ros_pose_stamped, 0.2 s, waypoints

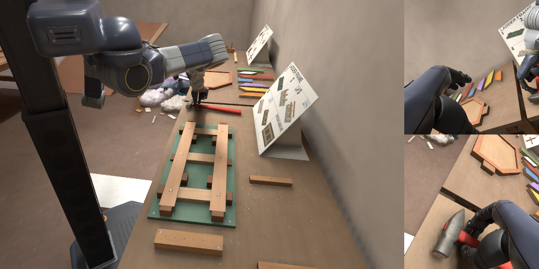R 513 203 24, -3 0 -100, 70 72 -2, 14, tips 15 32 124, 24 61 125, 7 62 125, -10 43 56, -22 42 51. L 367 405 213, 55 -23 -80, -74 30 -60, 96, tips 15 12 123, 21 -105 125, 4 -107 125, -13 -107 121, -28 -104 102. Base. Camera -39 -781 573, 43 72 -55, 87 -50 3
right_pose: {position: {x: 0.5130, y: 0.2033, z: 0.0239}, orientation: {x: -0.376, y: -0.926, z: 0.007, w: 0.015}}
right_gripper: {position: 0.0142}
right_thumb: {thumb_x: 0.0155, thumb_y: 0.0321, thumb_z: 0.1239}
right_index: {index_x: 0.0236, index_y: 0.0609, index_z: 0.1248}
right_middle: {middle_x: 0.0066, middle_y: 0.0616, middle_z: 0.1253}
right_ring: {ring_x: -0.0101, ring_y: 0.0432, ring_z: 0.0557}
right_little: {little_x: -0.0218, little_y: 0.0417, little_z: 0.0510}
left_pose: {position: {x: 0.3666, y: 0.4051, z: 0.2131}, orientation: {x: -0.530, y: 0.787, z: -0.262, w: 0.176}}
left_gripper: {position: 0.0960}
left_thumb: {thumb_x: 0.0150, thumb_y: 0.0122, thumb_z: 0.1230}
left_index: {index_x: 0.0211, index_y: -0.1049, index_z: 0.1245}
left_middle: {middle_x: 0.0038, middle_y: -0.1065, middle_z: 0.1250}
left_ring: {ring_x: -0.0125, ring_y: -0.1072, ring_z: 0.1212}
left_little: {little_x: -0.0279, little_y: -0.1040, little_z: 0.1024}
base: {forward: 0.0000, left: 0.0000, turn_left: 0.000}

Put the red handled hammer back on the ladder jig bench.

right_pose: {position: {x: 0.5134, y: 0.2031, z: 0.0251}, orientation: {x: -0.376, y: -0.926, z: 0.007, w: 0.014}}
right_gripper: {position: 0.0000}
right_thumb: {thumb_x: 0.0166, thumb_y: 0.0447, thumb_z: 0.1200}
right_index: {index_x: 0.0228, index_y: 0.0555, index_z: 0.1232}
right_middle: {middle_x: 0.0060, middle_y: 0.0573, middle_z: 0.1229}
right_ring: {ring_x: -0.0102, ring_y: 0.0435, ring_z: 0.0554}
right_little: {little_x: -0.0214, little_y: 0.0417, little_z: 0.0510}
left_pose: {position: {x: 0.3663, y: 0.4050, z: 0.2133}, orientation: {x: -0.530, y: 0.787, z: -0.263, w: 0.176}}
left_thumb: {thumb_x: 0.0149, thumb_y: 0.0121, thumb_z: 0.1235}
left_index: {index_x: 0.0214, index_y: -0.1053, index_z: 0.1244}
left_middle: {middle_x: 0.0038, middle_y: -0.1067, middle_z: 0.1250}
left_ring: {ring_x: -0.0125, ring_y: -0.1073, ring_z: 0.1212}
left_little: {little_x: -0.0278, little_y: -0.1040, little_z: 0.1024}
base: {forward: 0.0001, left: 0.0002, turn_left: 0.000}
